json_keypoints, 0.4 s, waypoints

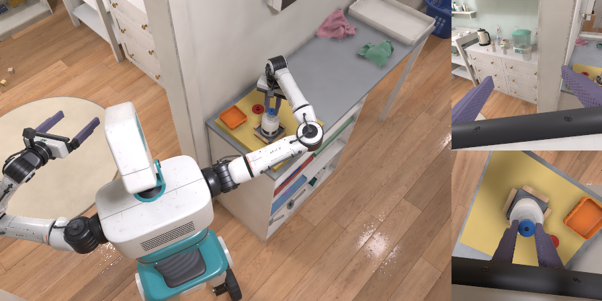R 327 -576 189, 0 0 -100, 76 65 0, 31. L 373 133 477, 70 -65 -29, -66 -75 9, 128. Base. Camera -515 -32 1413, 51 -20 -84, -41 -91 -4
{"right": {"points": [326.7, -576.1, 308.9, 308.0, -592.4, 188.8, 346.3, -559.3, 189.0]}, "left": {"points": [289.4, 211.6, 511.9, 324.4, 77.8, 484.2, 422.1, 188.1, 470.2]}, "base": [0.0, 0.0, 0.000]}

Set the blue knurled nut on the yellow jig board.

{"right": {"points": [323.2, -576.9, 335.1, 305.7, -586.5, 215.0, 341.5, -566.8, 215.2]}}
